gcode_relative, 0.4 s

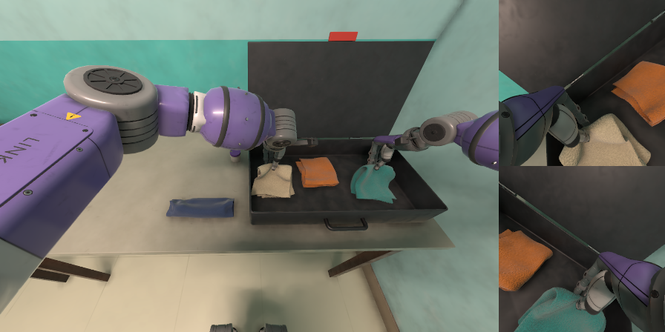R 555 -432 86, -12 1 -99, 99 1 -12, 3, tips 8 29 124, 22 46 124, 3 49 126, -12 48 122. L 554 -87 87, -11 1 -99, -99 3 11, 4, tips 12 -29 125, 22 -48 125, 4 -49 126, -13 -49 123. Base. Head 0 49. Camera 161 0 520, 66 0 -75, 0 -100 0

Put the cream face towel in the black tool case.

T1 G91 G1 X29.6 Y-0.6 Z-23.3 A-0.4 B0.6 C0.0 S0.0
T2 G91 G1 X30.2 Y0.5 Z-23.1 A0.1 B0.2 C-0.2 S0.2
